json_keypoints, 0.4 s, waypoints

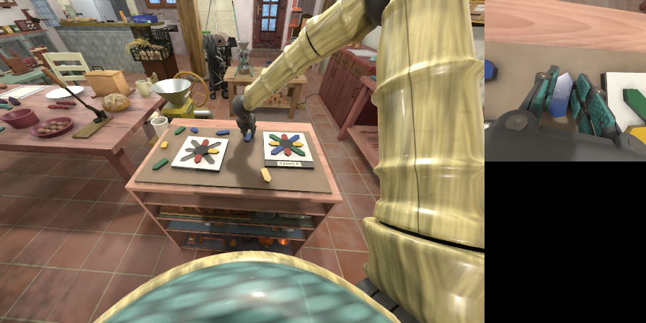R 840 -160 48, 44 -23 -87, -46 -89 0, 32. Head -9 45. Camera 130 -13 553, 70 -11 -71, -15 -99 0
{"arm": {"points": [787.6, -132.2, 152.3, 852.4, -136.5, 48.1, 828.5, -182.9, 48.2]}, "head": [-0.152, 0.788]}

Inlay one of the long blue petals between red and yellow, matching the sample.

{"arm": {"points": [786.3, -131.9, 159.8, 844.5, -149.5, 55.8, 835.4, -167.7, 55.8]}}
